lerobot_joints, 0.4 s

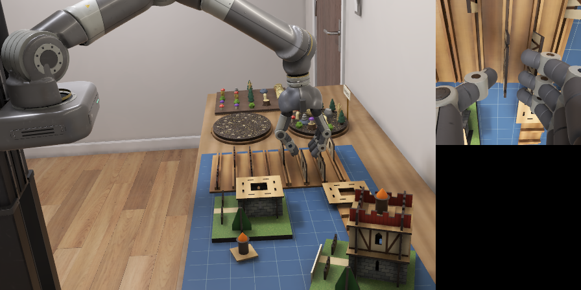R joints -39 67 -57 86 44 68 -44, 699 38 102, 6 -1 -100, 99 -14 6, 28, tips 0 -27 176, 30 25 178, 0 24 178, -30 25 178. Torso joints 857. Base. Camera 357 -1173 624, 8 92 -37, 99 -12 -8
{"j1.pos": -38.8, "j2.pos": 67.4, "j3.pos": -56.5, "j4.pos": 86.1, "j5.pos": 44.5, "j6.pos": 68.0, "j7.pos": -44.2, "grip.pos": 18, "thumb_x.pos": 0.0, "thumb_y.pos": -27.2, "thumb_z.pos": 176.0, "index_x.pos": 30.3, "index_y.pos": 24.5, "index_z.pos": 178.0, "middle_x.pos": 0.0, "middle_y.pos": 23.7, "middle_z.pos": 177.5, "ring_x.pos": -30.3, "ring_y.pos": 24.5, "ring_z.pos": 178.1, "t1.pos": 856.6, "forward.pos": 0.0, "left.pos": 0.0, "turn_left.pos": 0.0}

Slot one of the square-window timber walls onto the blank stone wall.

{"j1.pos": -38.2, "j2.pos": 68.9, "j3.pos": -55.1, "j4.pos": 85.9, "j5.pos": 46.4, "j6.pos": 65.9, "j7.pos": -44.1, "grip.pos": 9, "thumb_x.pos": 0.0, "thumb_y.pos": -19.4, "thumb_z.pos": 176.0, "index_x.pos": 30.3, "index_y.pos": 16.6, "index_z.pos": 178.1, "middle_x.pos": 0.0, "middle_y.pos": 15.6, "middle_z.pos": 178.3, "ring_x.pos": -30.3, "ring_y.pos": 16.6, "ring_z.pos": 178.1, "t1.pos": 856.6, "forward.pos": 0.0, "left.pos": 0.0, "turn_left.pos": 0.0}
